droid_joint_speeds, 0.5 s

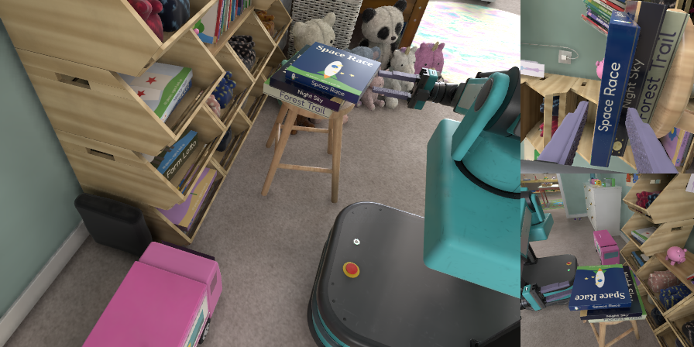R joints 94 61 99 85 -100 -29, 278 -506 547, 99 13 0, 0 0 -100, 51. Torso joints 326. Camera 349 596 1157, 18 -66 -73, -94 -34 7

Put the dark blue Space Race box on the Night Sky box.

[-0.06, 0.03, -0.054, 0.03, 0.05, 0.04, 0.60, 0.000]
